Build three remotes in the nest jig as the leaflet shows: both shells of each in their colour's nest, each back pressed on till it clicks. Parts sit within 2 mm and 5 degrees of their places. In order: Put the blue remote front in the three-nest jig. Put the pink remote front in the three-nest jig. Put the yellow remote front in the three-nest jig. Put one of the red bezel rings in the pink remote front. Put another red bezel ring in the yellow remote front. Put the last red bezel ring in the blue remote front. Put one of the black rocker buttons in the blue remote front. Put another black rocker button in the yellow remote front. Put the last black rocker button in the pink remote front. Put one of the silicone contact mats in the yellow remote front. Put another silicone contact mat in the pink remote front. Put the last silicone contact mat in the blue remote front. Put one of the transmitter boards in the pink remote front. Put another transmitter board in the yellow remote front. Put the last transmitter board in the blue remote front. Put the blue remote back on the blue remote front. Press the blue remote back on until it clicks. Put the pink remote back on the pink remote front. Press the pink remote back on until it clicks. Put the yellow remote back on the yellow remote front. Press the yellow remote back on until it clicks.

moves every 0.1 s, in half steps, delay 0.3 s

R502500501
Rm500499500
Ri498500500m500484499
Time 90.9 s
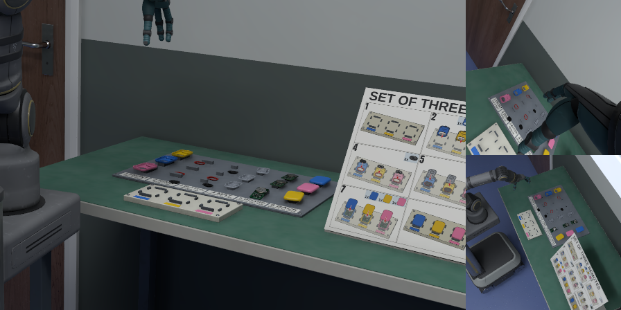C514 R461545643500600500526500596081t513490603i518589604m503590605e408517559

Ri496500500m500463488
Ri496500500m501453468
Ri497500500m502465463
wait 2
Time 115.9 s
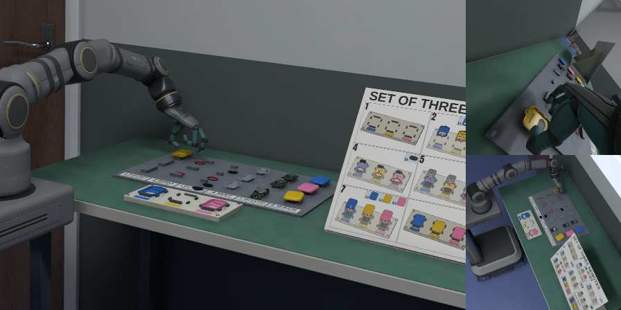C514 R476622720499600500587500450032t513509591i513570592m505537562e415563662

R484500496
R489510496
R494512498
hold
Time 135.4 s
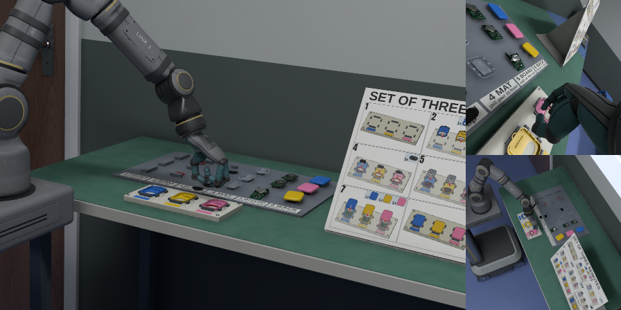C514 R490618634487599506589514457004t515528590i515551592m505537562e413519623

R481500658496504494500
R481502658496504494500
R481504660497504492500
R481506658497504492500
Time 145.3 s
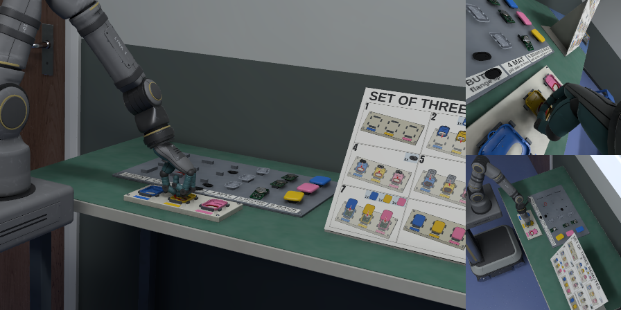C514 R475624631487599506590514458000t514533590i516544592m506537556e407516620

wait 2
Rt500501499i500499499
Rt500501500i500499500
Rt500499500i500501500
Rt500498500i500502500
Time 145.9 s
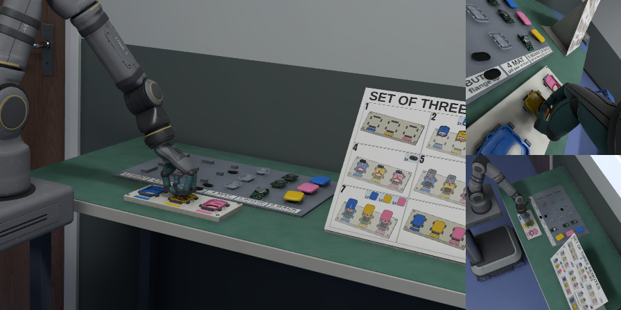C514 R475624631487599506590514458000t514533590i516544592m506537556e407516620

Rt500497500i500503500
Rt500495500i499506500m500500502
Rt500494500i499508500m500500504
Rm500500504
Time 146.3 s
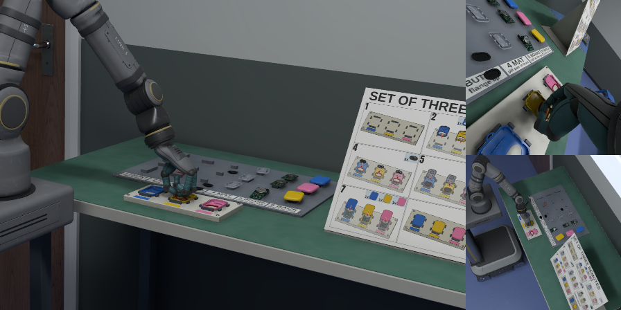C514 R475624631487599506590514458000t514533591i516544592m506537556e407516620

Rm500500504
hold
R500498500
R500490500i500500499
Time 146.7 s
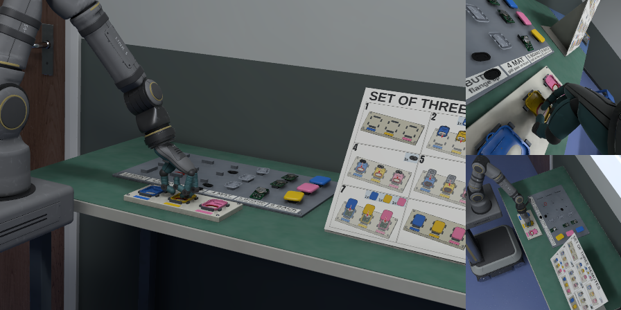C514 R475624631487599506590514458005t514527590i515552592m506537560e407516620

R500484500
R500482500
R502486501
hold
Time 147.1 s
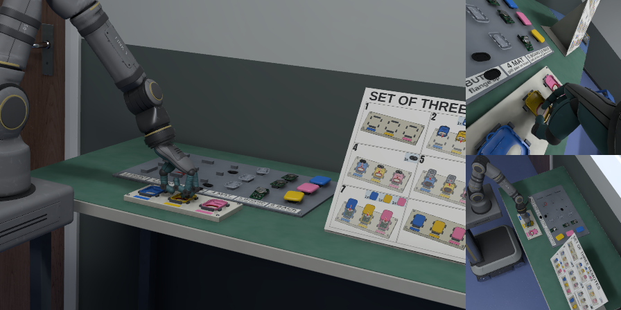C514 R475624631487599506590514458006t514526590i515553592m506537562e407516620

R502496501
hold
hold
R500494500t501501500i500499501
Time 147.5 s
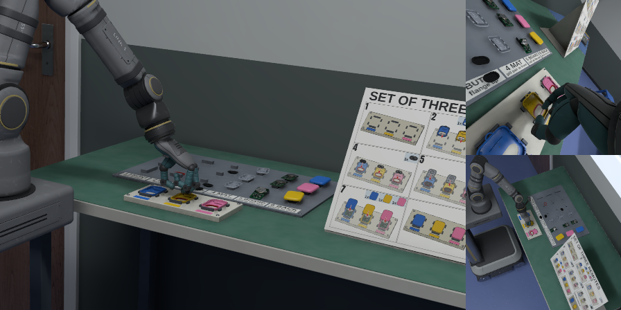C514 R475622631487599507590514458007t514526591i515553591m506537562e406515618

R500488506500502500500t501502499i500499500
R497480529498502499500t500501500i500499500
R496478559497504497500
R492480598496504494500
R490488629495506492500
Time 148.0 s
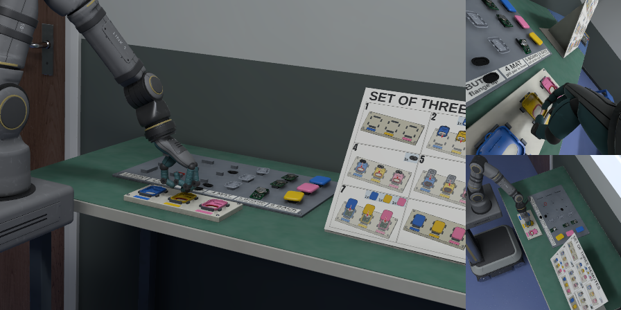C514 R475621631487599507590514458006t515526590i515552592m506537562e405515617

R486496651493508491500
R486502664494508489500
R483510665494508489500
R484516661495508490500
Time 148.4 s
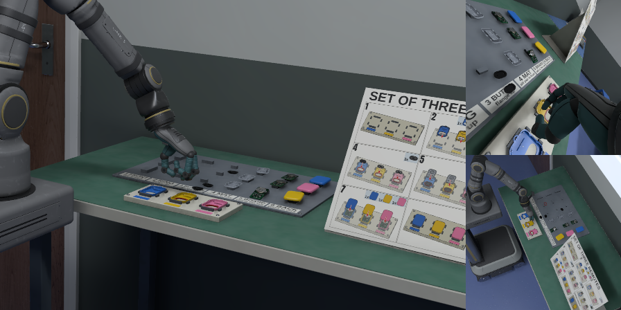C514 R475618640489599505589512456005t514527590i515552591m506537562e404515621

R484522640495506492500
R486524613497504492500
R491522572
R496516539
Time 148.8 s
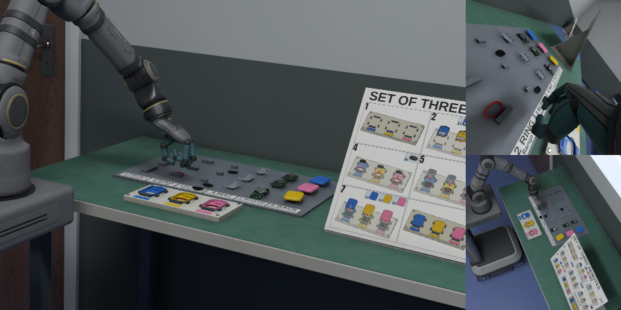C514 R473619669496600501587504451005t514527590i515552591m506537562e405522636

R501510515
hold
hold
hold
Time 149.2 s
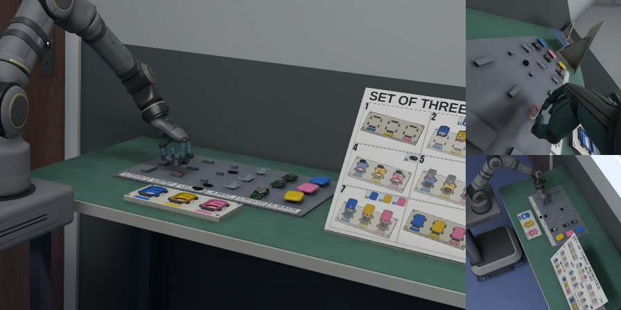C514 R471622683499600499586500450005t514527590i515552591m506537562e406529646

hold
hold
hold
R501500498
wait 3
R499512502502502501500
R497522503503502499500
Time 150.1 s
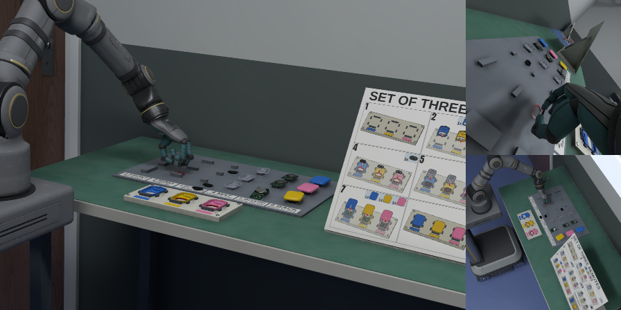C514 R471623684499600500586500450005t514527590i515552591m506537562e406530646

R497528503
R499524502
R500516500
hold
hold
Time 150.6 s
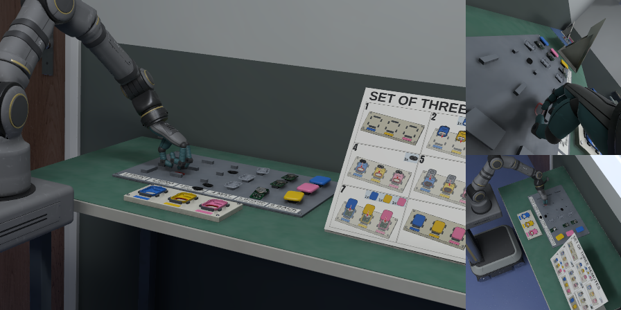C514 R471625684500600500586500449005t514527590i515552591m506537562e406531647

hold
hold
Rt500504500i500495500
hold
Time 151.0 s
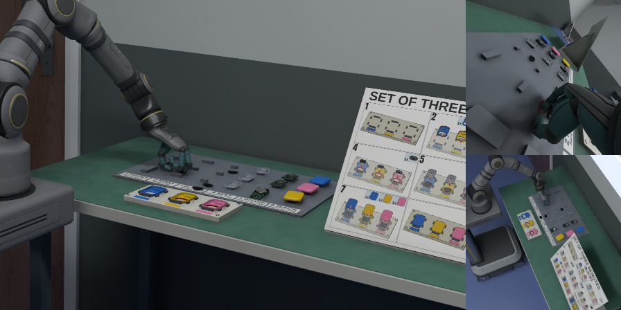C514 R470628684500600501586500449005t514527590i515552591m506537562e406532648

Ri500495500
Rt500503500i500495500
Rt500503500i501495500
Rt500503500
Rt500504500
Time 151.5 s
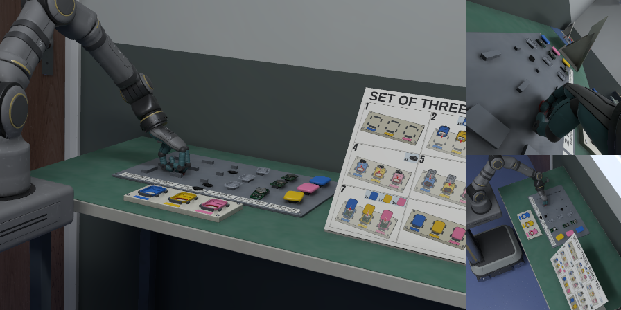C514 R470628684500600501586500449000t514530591i515548592m506537562e406532648

Rt500500499
Rt500502498i500497498m499500499
Rt501502498i501496497m500500497
Rt501504498i501496497
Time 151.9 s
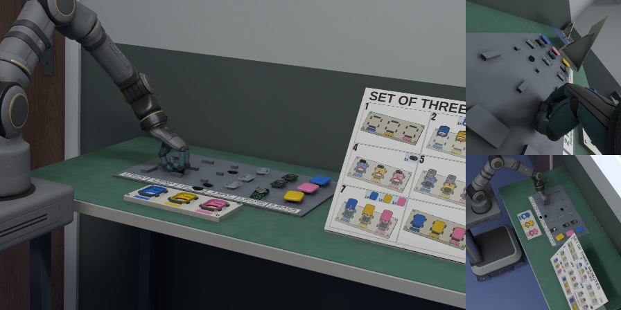C514 R470627684500600501586500449000t514533591i516544592m506537562e406532648

Rm500500497
Ri500496498m500500497
hold
Rm500500497
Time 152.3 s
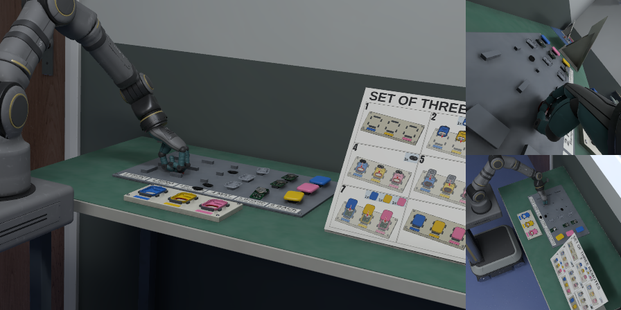C514 R470628684500600501586500449000t515533590i517543591m506537559e406532648

hold
hold
R502492501
R502486501
R502484501
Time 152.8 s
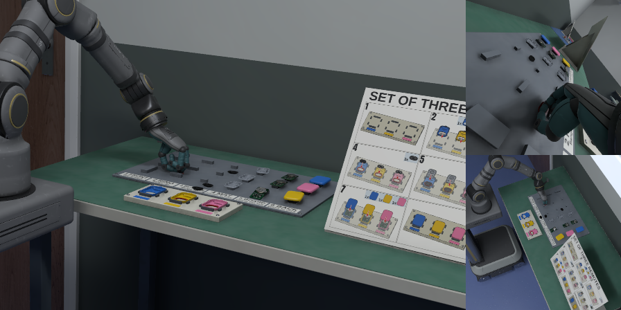C514 R470628684500600501586500449000t515533590i516543592m506537556e406532648

R501486498
hold
hold
hold
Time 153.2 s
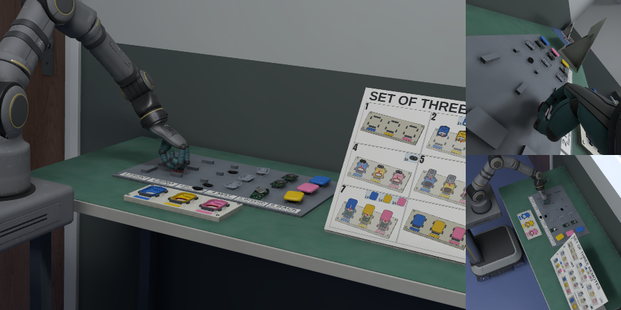C514 R470626684500600501586500449000t515533590i516543592m506537555e406531648

hold
R502492501
R502484501
R502474501
R500468500501498503500
R500470496501492503500
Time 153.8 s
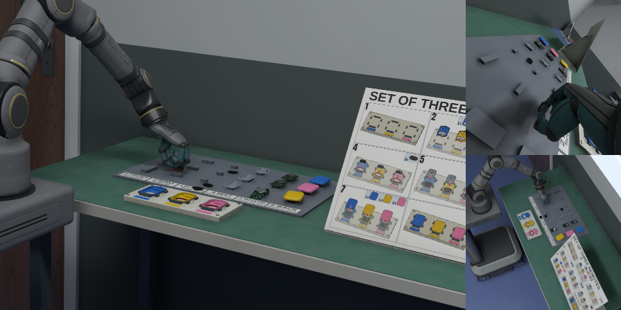C514 R470625684500600501586500449000t515533590i516543592m506537555e406531647

R500476489501480503500
R500484478500460504500
R499490470502442507500
R497494463501428509500
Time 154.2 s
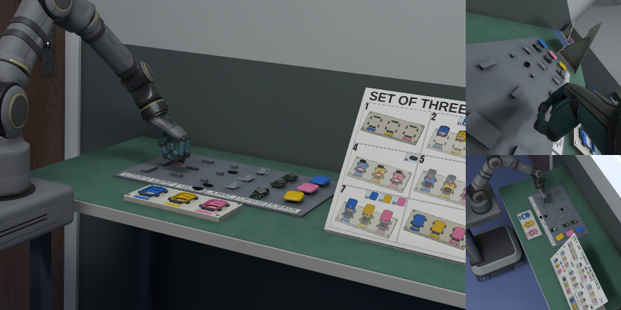C514 R471621684500600501586501450000t515533590i516543592m506537555e405529645

R497494458502420511500
R495496457499416514500
R495494457497416518500
R497494458494414521500
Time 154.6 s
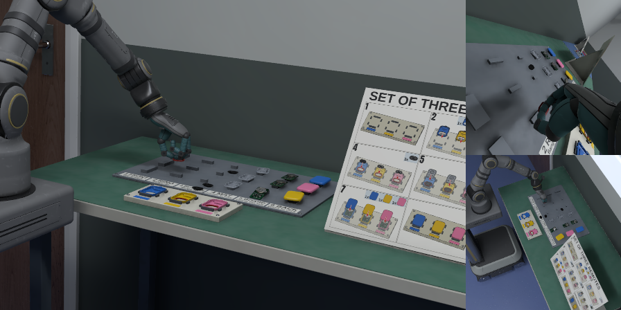C514 R470618680496600501597504475000t515533590i516543592m506537555e404523637

R499494459489414522500
R499494459488414521500
R498492461484414519500
R496494462483414517500
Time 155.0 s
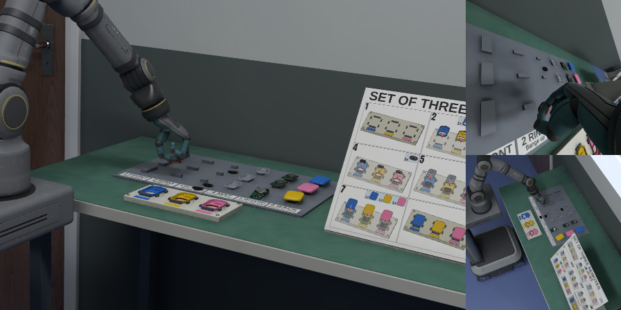C514 R469618673487599495597514521000t515533590i516543592m506537555e407518626

R495494464484414513500
R493498463486414509500
R492498460490412505500
R492500460496412500500
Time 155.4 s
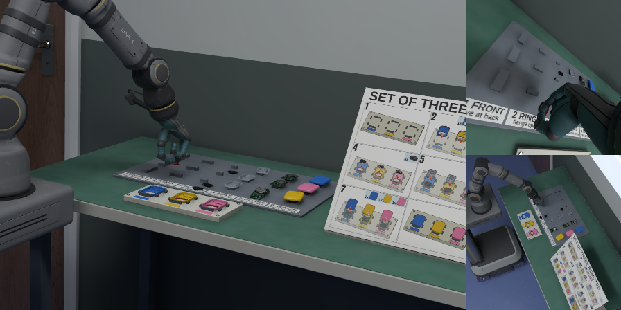C514 R468617666483596479576526560000t515533590i516543592m506537555e412517618

R491500458501412498500
R491502458508412497500e511498455
R491502456511412498500e514502454
R494502455517412500500
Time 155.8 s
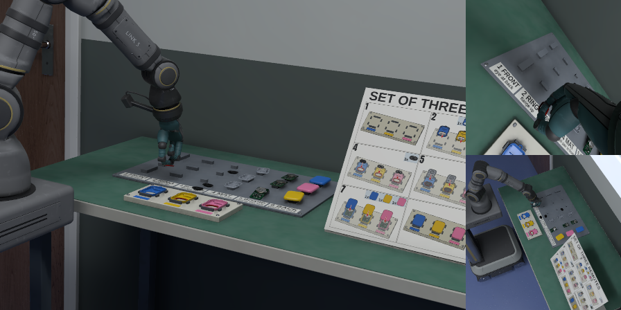C514 R467617659493594467539533586000t515533590i516543592m506537555e414517613

R494504455518412505500
R493504457517412507500
R493504457516412508500
R494502455513412511500
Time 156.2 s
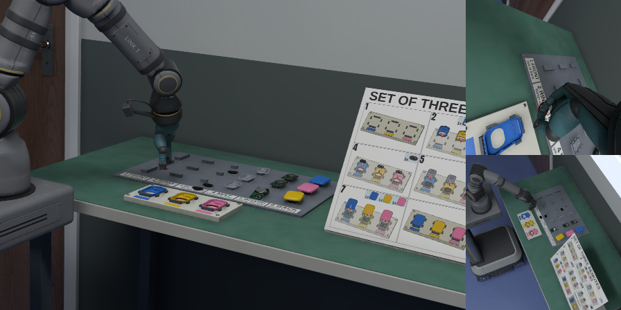C514 R466617652509595472495529596000t515533590i516543592m506537555e416516606

R494502455508412514500
R496504455503414514500
R495508457499418513500t499503498m500501499
R496512462496430509500
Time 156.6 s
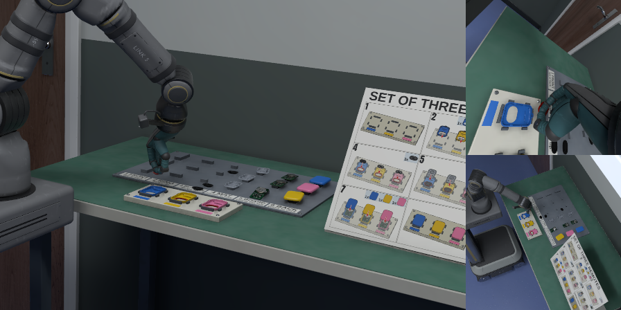C514 R465618646515598486450520584000t515533590i516543592m506537555e421519600

R496516471495444507500
R498516482495464502500
R499514491497480501500t501504499
hold
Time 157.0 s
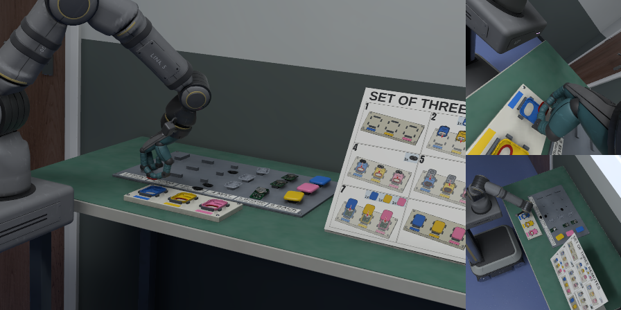C514 R464619639513599494416514553000t515533590i516543592m506537554e428523597

hold
R500502500
hold
hold
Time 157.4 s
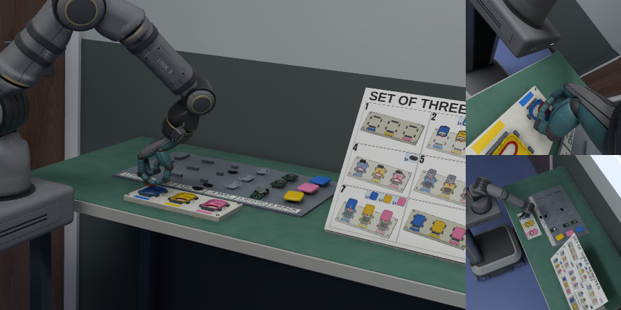C514 R464621637512599494409514539000t515533590i516543592m506538554e431525597

hold
hold
R499500502
hold
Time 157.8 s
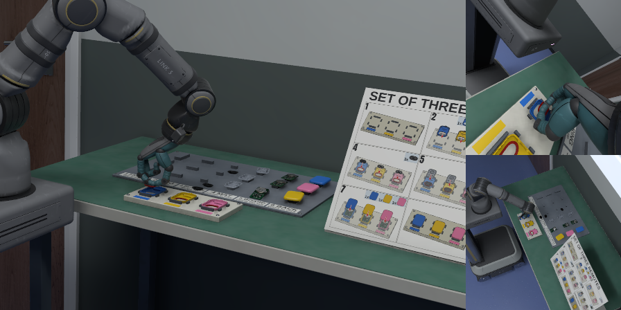C514 R464621636512599494409514539000t515533591i516543592m506538554e431525597

hold
R499504504500496500500t500505497
R499510504500494500500
R498514506500494500500
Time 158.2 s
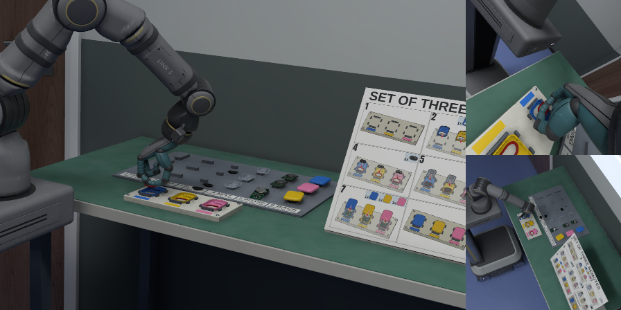C514 R464622636512599494409514539000t515533591i516543592m506538554e431525597

R499514504
R499510502500496500500
R500508500
hold
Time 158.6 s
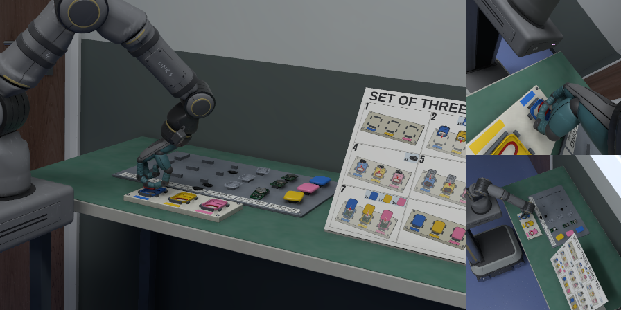C514 R464623637513599495408514536000t515533591i516543592m506538554e432526598

hold
hold
hold
hold
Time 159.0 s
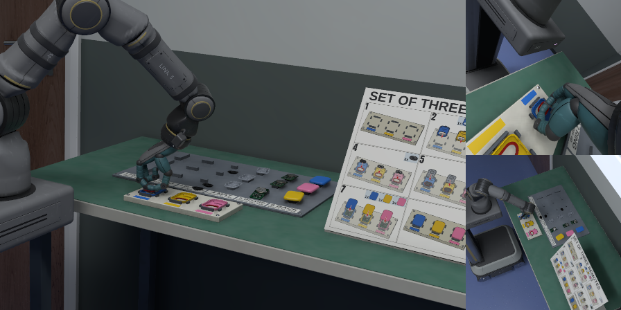C514 R464624637513599495407514535000t515533591i516543592m506538554e433527598

hold
R502502501
hold
hold
R500500500
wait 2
Rt500502499i500498499
Rt501500500i500499500
Rt500499500i500501500
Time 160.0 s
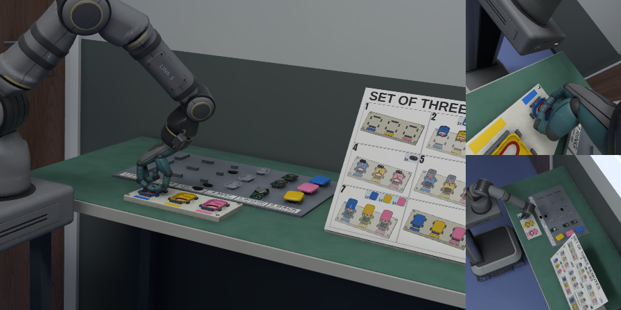C514 R464625637513599495407514535000t515533591i516543592m506538554e433527598

Rt500498500i500502500
Rt500497500i500503500
Rt500495500i499507500m500500502
Rt500494500i499509500m500499504
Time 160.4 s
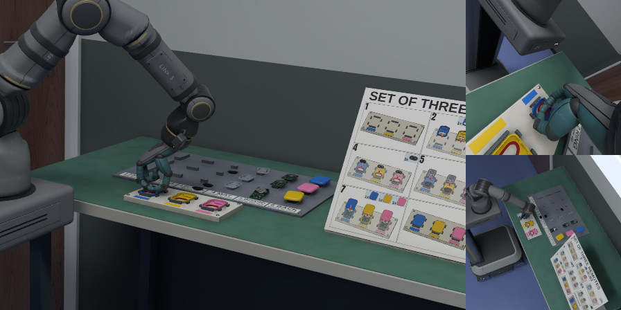C514 R464625637513599495407514535000t515532591i516543592m506538554e433527598

Rt500496500i499507500m500499506
hold
Rm500500504
R500496500
